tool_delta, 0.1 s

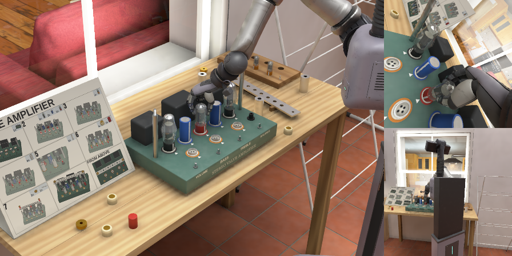R 45 944 1568, -1 100 0, -97 -1 26, 27, tips 11 18 104, 19 57 105, 6 58 105, -8 36 47. Base. Camera 1080, 1 54 84, 100 -2 0

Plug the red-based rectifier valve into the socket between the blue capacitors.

R500498512501500500485t503529490i498486496m499486495r500499501 B500500500
